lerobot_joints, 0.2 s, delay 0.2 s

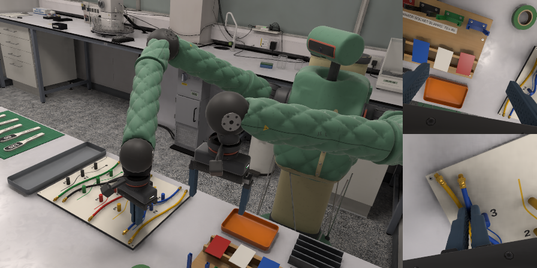R joints -53 141 36 89 121 -65 41, 867 -374 31, 0 0 -100, -20 -98 0, 6. L joints 106 7 -90 65 103 -98 59, 888 -137 215, 0 0 -100, 0 -100 0, 110. Torso joints 463. Camera 1435 54 653, -82 -37 -44, -44 89 8
{"right_j1.pos": -53.2, "right_j2.pos": 140.8, "right_j3.pos": 36.2, "right_j4.pos": 88.6, "right_j5.pos": 120.7, "right_j6.pos": -65.2, "right_j7.pos": 40.6, "right_grip.pos": 5, "left_j1.pos": 106.0, "left_j2.pos": 6.8, "left_j3.pos": -89.9, "left_j4.pos": 64.8, "left_j5.pos": 103.1, "left_j6.pos": -98.1, "left_j7.pos": 59.1, "left_grip.pos": 100, "t1.pos": 462.9}

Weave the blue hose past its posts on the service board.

{"right_j1.pos": -54.9, "right_j2.pos": 140.3, "right_j3.pos": 36.7, "right_j4.pos": 87.6, "right_j5.pos": 120.1, "right_j6.pos": -64.8, "right_j7.pos": 36.1, "right_grip.pos": 0, "left_j1.pos": 106.0, "left_j2.pos": 6.7, "left_j3.pos": -89.9, "left_j4.pos": 64.6, "left_j5.pos": 103.1, "left_j6.pos": -98.2, "left_j7.pos": 59.0, "left_grip.pos": 100, "t1.pos": 463.0}
